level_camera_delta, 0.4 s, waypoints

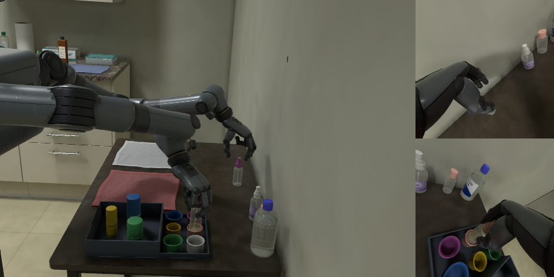R 4 575 967, 1 100 -5, 71 -4 -70, 26, tips 17 24 123, 25 68 125, 6 65 124, -14 43 56. L 137 524 1262, -1 100 -2, -99 0 14, 47, tips 17 -15 124, 26 -78 125, 6 -78 124, -13 -40 66. Base. Camera 1420, 2 35 94, 100 -6 0

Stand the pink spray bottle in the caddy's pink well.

R500500500499500501485t502509498i499494498m500497499r500500500 L514503556502483500499t500500500i500500500m500500500r500500500 B500500500
